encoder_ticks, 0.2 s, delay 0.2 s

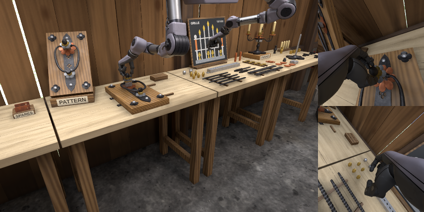R joints -54 40 140 19 -43 7, 230 -301 1033, 0 0 -100, 90 43 0, 14, tips 16 26 108, 23 66 110, 5 43 74, -11 40 66, -27 38 59. L joints -28 9 113 -18 -56 45, 317 362 948, 1 1 -100, -84 -54 -2, 32, tips 15 -23 124, 23 -70 125, 5 -70 125, -11 -40 66, -27 -38 59. Torso joints 663. Base. Camera -871 847 1323, 77 -46 -43, -53 -85 -3
1435,2500,3638,2259,1560,2122,14,16,26,108,23,66,110,5,43,74,-11,40,66,-27,38,59,1730,2148,3337,1841,1414,2563,32,15,-23,124,23,-70,125,5,-70,125,-11,-40,66,-27,-38,59,663,0,0,2048

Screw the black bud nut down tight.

1435,2501,3638,2261,1560,2122,14,16,26,108,23,66,110,5,43,74,-12,40,66,-27,38,59,1891,2012,3200,1573,1080,3042,32,15,-23,124,23,-70,125,5,-70,125,-11,-40,66,-27,-38,59,663,0,0,2048
